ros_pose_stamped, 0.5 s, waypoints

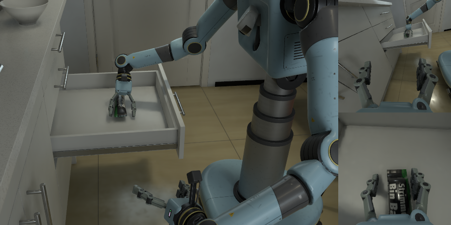R 519 -287 20, 11 70 -70, 99 -4 11, 78. L 460 356 179, 34 -92 -18, -90 -26 -33, 104. Camera 563 1048 800, -15 -85 -50, -99 16 3
right_pose: {position: {x: 0.5186, y: -0.2871, z: 0.0198}, orientation: {x: -0.650, y: -0.655, z: -0.311, w: 0.227}}
right_gripper: {position: 0.0782}
left_pose: {position: {x: 0.4603, y: 0.3557, z: 0.1795}, orientation: {x: 0.543, y: -0.542, z: 0.581, w: 0.271}}
left_gripper: {position: 0.1040}

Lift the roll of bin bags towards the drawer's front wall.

right_pose: {position: {x: 0.5251, y: -0.3591, z: 0.0196}, orientation: {x: -0.671, y: -0.656, z: -0.283, w: 0.198}}
left_pose: {position: {x: 0.4604, y: 0.3556, z: 0.1793}, orientation: {x: 0.543, y: -0.542, z: 0.581, w: 0.271}}
